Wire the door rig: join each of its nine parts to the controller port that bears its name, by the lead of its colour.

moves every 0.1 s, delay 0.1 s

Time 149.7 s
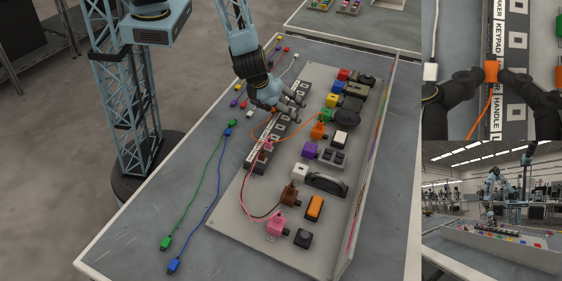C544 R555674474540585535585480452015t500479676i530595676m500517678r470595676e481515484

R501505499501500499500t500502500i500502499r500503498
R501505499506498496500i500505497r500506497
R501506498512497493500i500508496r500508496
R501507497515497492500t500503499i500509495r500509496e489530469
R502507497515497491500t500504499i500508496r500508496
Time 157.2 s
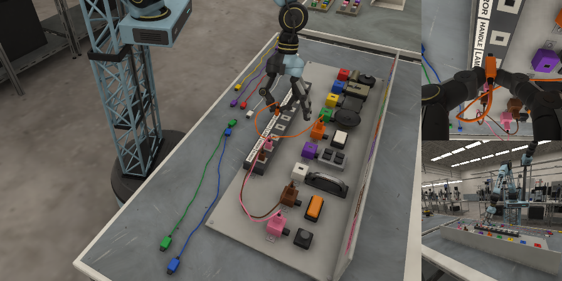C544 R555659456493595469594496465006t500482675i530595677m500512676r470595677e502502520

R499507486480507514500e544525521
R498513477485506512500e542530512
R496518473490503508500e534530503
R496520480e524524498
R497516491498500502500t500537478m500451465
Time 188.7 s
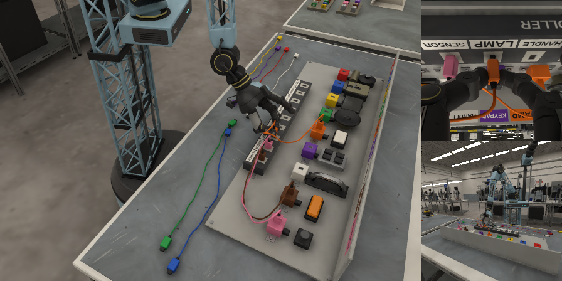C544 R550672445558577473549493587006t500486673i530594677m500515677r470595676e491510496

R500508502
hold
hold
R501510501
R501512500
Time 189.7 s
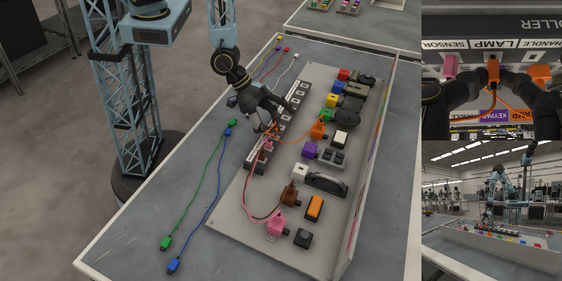C544 R550673444558577473549493587006t500486673i530594677m500515677r470595676e491510496

hold
R499513503
R498509503
R499508503
hold
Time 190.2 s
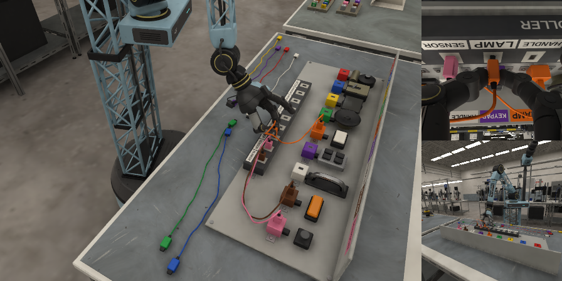C544 R550673445558577473549493587006t500486673i530594677m500515677r470595676e491510496

hold
hold
R499504502
R499499502
R499496502
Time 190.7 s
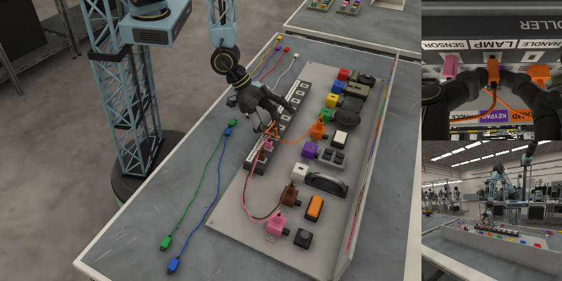C544 R550672445558577473549493587006t500486673i530594677m500515677r470595676e491510496

R500494501
R500492500t500529484i500498500m500453469r500498501
R500492500t500524488i500495502m500459476r500493503
Rt500520491i500494502m500465482r500492503
Rt500515494m500473487r500495502
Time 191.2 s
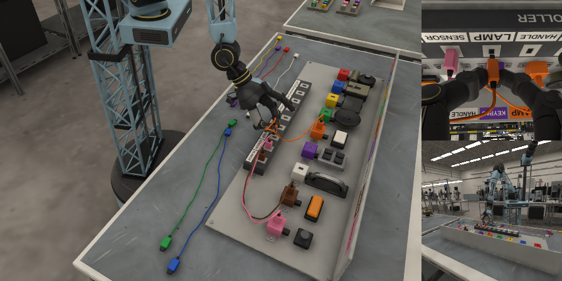C544 R550669445557578474549493587007t500485674i530591678m500515677r470591677e489507498

R500503500t500515494i500499500m500473487r500501500
R500506500i500503499r500504499
R499505501
R498503502i500504498r500503499
R496501503
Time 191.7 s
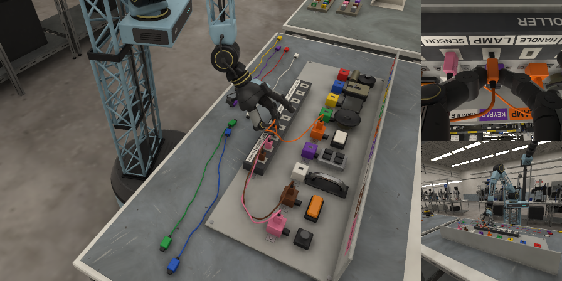C544 R549671445557578474549493587008t500484675i530591678m500515677r470591678e490508497

R495501503e496499498
R493500504
R492500505i500502500r500502499
R494498504
R499497501
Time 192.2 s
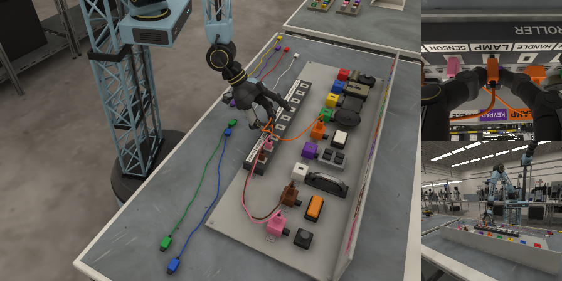C544 R546671447557578474549493587008t500484675i530594676m500515677r470593677e488507497

R503495498
R507495496
R509497495
R508500494
R505501496
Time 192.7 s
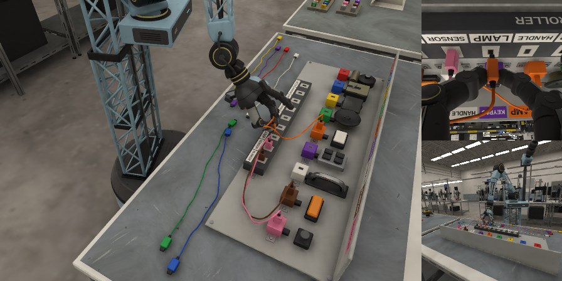C544 R549669446557578474549493587008t500484675i530595677m500515677r470594676e487506498

hold
hold
hold
hold
R501502500501499500500
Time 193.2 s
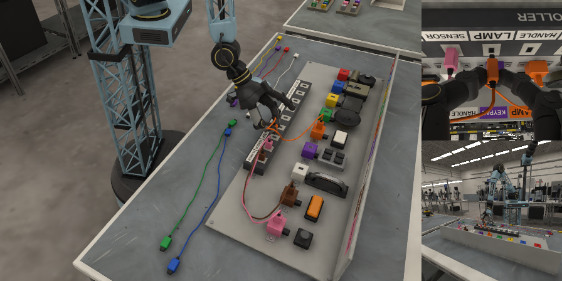C544 R550669445557578474549493587008t500484675i530595677m500515677r470594676e488507498

R502503499501499501500
R502504498501499502500
R502503499501499501500
R501503500
R499504499
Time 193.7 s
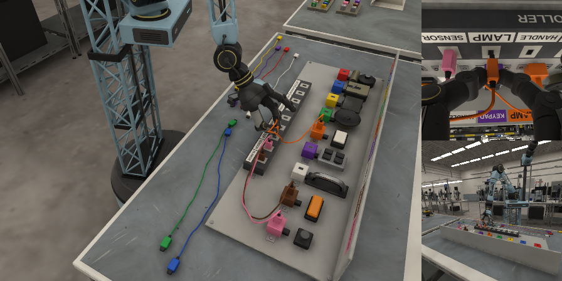C544 R551670445556579476548493588008t500484675i530595677m500515677r470594676e487508496

R500504500
R500504500
R500504500
R500504500
R500503500m500474488
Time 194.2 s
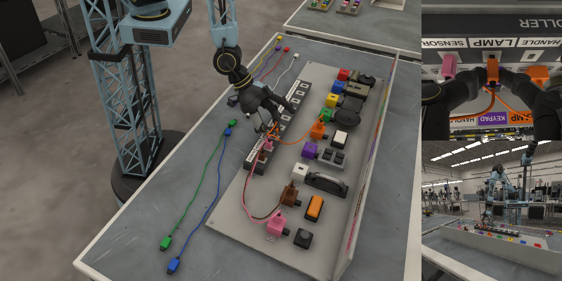C544 R551672445557579476548492587008t500484674i530595677m500515677r470594676e488509495

Rt500520490m500468484
Rt500524488m500463480
Rt500527485m500458475
Rt500530483m500454470
Rt500534479m500448463
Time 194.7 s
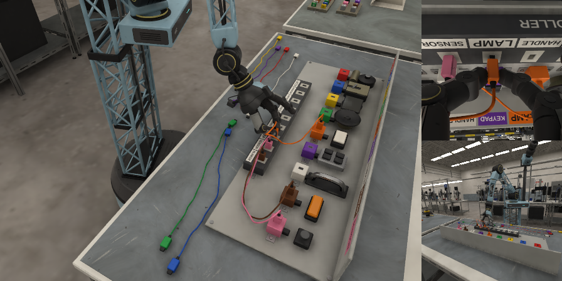C544 R551673445557579476548492587007t500485674i530595677m500515677r470594676e489509495

R500504500
R500506500
R500508500t500533480
R500510500
R499511500
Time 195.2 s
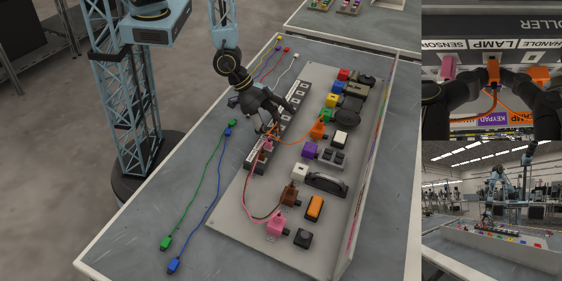C544 R551673444557578476548492588006t500486673i530595677m500515677r470594676e489510494

R500512500
R499513501
R499512501
R499510501
R499507501
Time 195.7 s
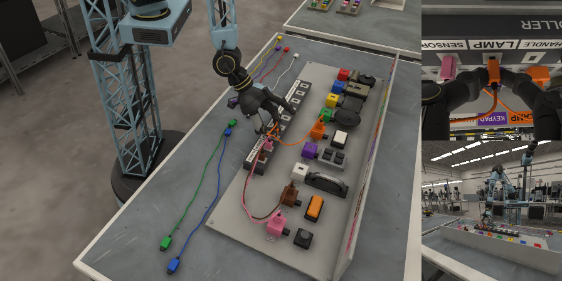C544 R551673444558578476548492588006t500486673i530595677m500516677r470594676e490511494

R499506501
hold
R499507501
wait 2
R499508501
R500510501
R500512500
R500513500
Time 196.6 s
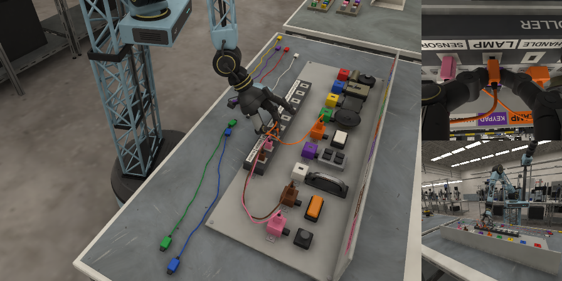C544 R551673444558578476548492588006t500486673i530595677m500516677r470594676e489510494

R500514500
R499515501
R499515501501501502500
hold
R499512501
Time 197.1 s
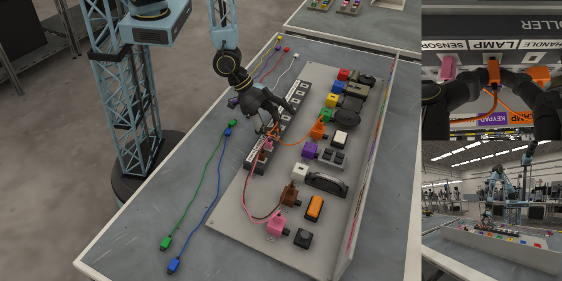C544 R551673444557578476548492587006t500487673i530595677m500516677r470594676e490511494

R498508501
R498507502
hold
hold
hold
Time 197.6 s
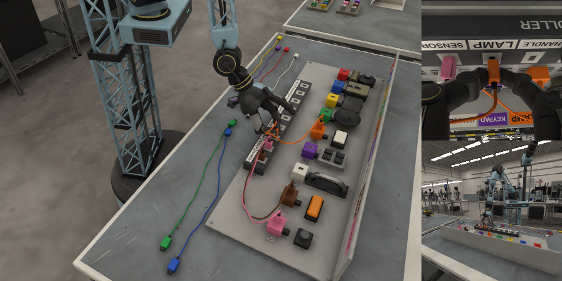C544 R551673444557579476548492587006t500486673i530595677m500516677r470594676e489510494

hold
R500506501501499502500
R500504500502498503500
R501502500504497504500
R502500499504496504500
R502498499504495504500
